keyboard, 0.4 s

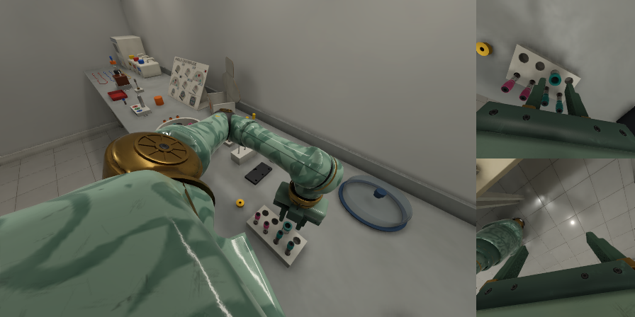R 389 331 -648, 0 100 0, 43 0 -91, 110. L 147 433 207, 0 100 0, 85 0 -52, 37. Base. Head 65 43. Camera 528, 0 68 73, 100 0 0

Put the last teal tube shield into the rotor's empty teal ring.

L> a1 f24
